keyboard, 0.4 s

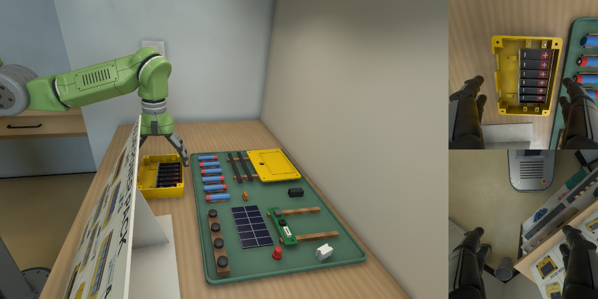R -445 227 114, 0 100 0, 54 0 84, 126, tips 18 -74 147, 18 74 147, -18 74 147, -18 -74 147. L -168 369 581, -1 100 0, 99 1 17, 126, tips 18 74 147, 18 -74 147, -18 -74 147, -18 74 147. Base. Camera 1237, 2 49 87, 100 -5 0

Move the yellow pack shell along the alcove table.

L> d3 f27 w1
